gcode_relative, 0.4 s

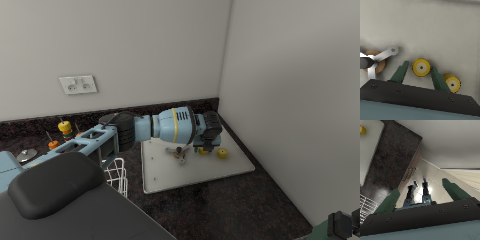R 258 -111 289, 21 0 -98, 0 -100 0, 110. L 582 271 25, 28 21 -94, 60 -80 0, 57. Base. Head 35 34. Camera 79 51 554, 68 47 -56, 57 -82 0

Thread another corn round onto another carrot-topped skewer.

T2 G91 G1 X-0.2 Y0.1 Z-5.1
